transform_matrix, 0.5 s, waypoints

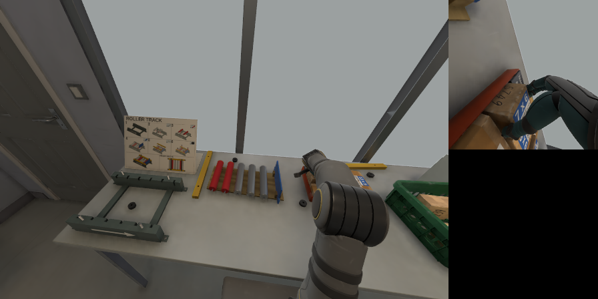R 572 -203 921, -5 -53 -85, 99 -10 0, 67, tips 13 0 105, 18 80 106, 4 80 105. Base. Camera 26 169 1443, 80 10 -60, 12 -99 0
matrix: 0.087 0.995 -0.052 0.572 0.842 -0.101 -0.529 -0.203 -0.532 0.002 -0.847 0.921; gripper: 0.067; thumb: 0.013 0.000 0.105; index: 0.018 0.080 0.106; middle: 0.004 0.080 0.105
base: 0.000 0.000 0.000

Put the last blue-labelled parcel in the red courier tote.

matrix: 0.086 0.995 -0.052 0.572 0.842 -0.100 -0.530 -0.202 -0.532 0.002 -0.847 0.914; gripper: 0.072; thumb: 0.012 -0.002 0.104; index: 0.018 0.083 0.105; middle: 0.004 0.083 0.105
